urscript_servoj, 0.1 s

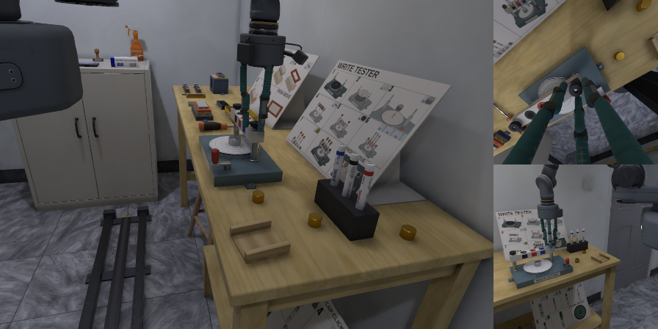R joints -3 11 44 109 -8 31 -165, 574 -40 133, -1 0 -100, -52 -85 0, 36. Torso joints 883. Base. Camera -30 -422 348, 76 50 -42, 58 -82 6
servoj([-0.0587, 0.1976, 0.7763, 1.8993, -0.1388, 0.5468, -2.8751])
rq_move(183)
set_torso([0.883])
set_base([0.000, 0.000, 0.0000])

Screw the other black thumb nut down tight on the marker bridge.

servoj([-0.0865, 0.2369, 0.7778, 1.8950, -0.1374, 0.5498, -2.6799])
rq_move(208)
